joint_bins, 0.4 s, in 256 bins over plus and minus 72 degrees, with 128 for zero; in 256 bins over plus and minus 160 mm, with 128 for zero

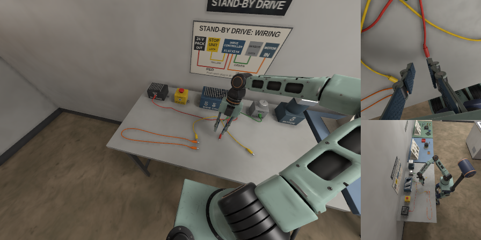R joints 51 59 75 112 -50 73 -122, 413 33 73, -25 7 -97, -21 -98 -1, 31. Torso joints 394. Base. Camera -7 154 643, 59 16 -79, 25 -97 0

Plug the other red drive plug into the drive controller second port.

128 133 121 128 121 124 123 57 128 128 128 128
